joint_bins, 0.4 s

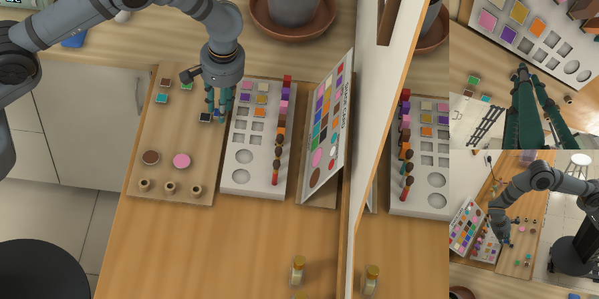R joints -24 30 55 82 -13 50 -66, 635 17 60, -2 0 -100, 73 -69 -1, 32. Torso joints 793. Base. Camera 237 -1028 1477, 21 54 -82, 94 -35 1

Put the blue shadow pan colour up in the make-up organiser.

154 92 160 53 113 179 123 52 128 128 128 128
